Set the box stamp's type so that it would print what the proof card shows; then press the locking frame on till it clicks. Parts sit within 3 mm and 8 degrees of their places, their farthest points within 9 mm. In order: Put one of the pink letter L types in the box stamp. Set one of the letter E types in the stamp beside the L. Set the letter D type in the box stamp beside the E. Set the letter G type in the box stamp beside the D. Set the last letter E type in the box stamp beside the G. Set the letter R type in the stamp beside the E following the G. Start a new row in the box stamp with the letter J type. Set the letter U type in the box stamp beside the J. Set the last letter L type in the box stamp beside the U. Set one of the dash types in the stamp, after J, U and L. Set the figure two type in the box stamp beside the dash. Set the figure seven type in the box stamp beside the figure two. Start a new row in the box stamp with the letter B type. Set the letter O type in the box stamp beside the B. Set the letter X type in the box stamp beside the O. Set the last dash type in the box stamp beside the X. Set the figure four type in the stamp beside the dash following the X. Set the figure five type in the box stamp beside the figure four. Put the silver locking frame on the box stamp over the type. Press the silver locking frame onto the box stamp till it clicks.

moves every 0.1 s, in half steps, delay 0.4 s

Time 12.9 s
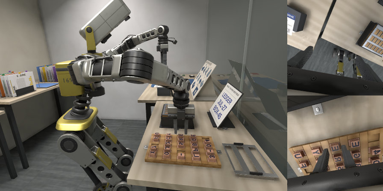C516 R535593421500600500598500481033e493510369 L532528545500600500503500400110e474489584

hold
R500500500500500500467
hold
hold
hold
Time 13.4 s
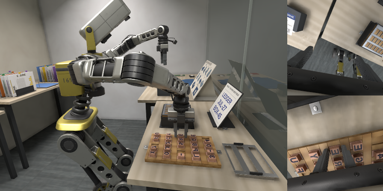C516 R535597421500600500598500481033e494512370 L532528545500600500503500400110e474489584

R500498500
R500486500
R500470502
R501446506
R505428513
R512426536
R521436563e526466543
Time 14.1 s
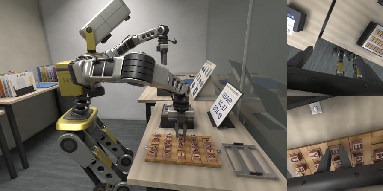C516 R535596421500600500598500481021e494512370 L532528545500600500503500400110e474489584

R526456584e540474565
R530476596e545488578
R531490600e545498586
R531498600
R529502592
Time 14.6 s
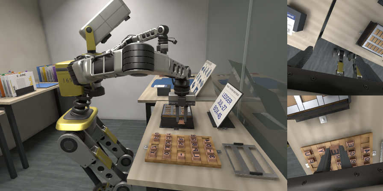C516 R538579429500600500598500481022e496504374 L532528545500600500503500400110e474489584

R527504580
R517508558501500498500
R510510535
R505508513
hold
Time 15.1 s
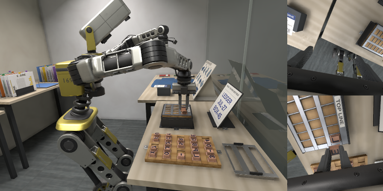C516 R546576455499600499598501481021e507504397 L532528545500600500503500400110e474489584

R500500500
hold
R500502500
R500512498
R501522498
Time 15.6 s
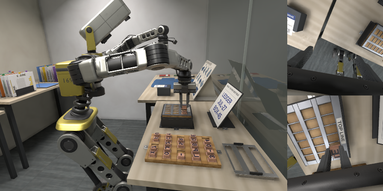C516 R549578464500600500598500481021e510506405 L532528545500600500503500400110e474489584

R501524498
R500518500
R498512500
R500506500
R500506500
R500502500500502500512
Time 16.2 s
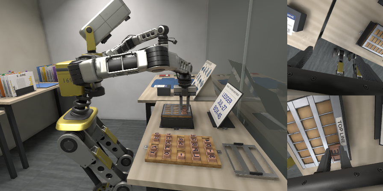C516 R549582463500600500598500481021e510508405 L532528545500600500503500400110e474489584

hold
hold
hold
R500498500
R500488500
